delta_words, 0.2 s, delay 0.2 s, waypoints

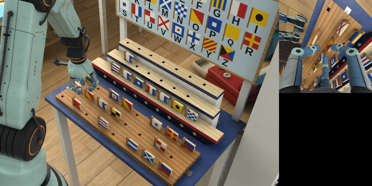R -196 862 929, 2 100 9, 67 -8 74, 34, tips 0 -25 146, 22 13 147, -21 12 146. Base. Camera 1733, 2 69 72, 100 -2 0

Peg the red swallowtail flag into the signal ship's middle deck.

R left 22 down 21 near 22 tipaway 0 open 1t500500500i500500500m500501500 B500500500
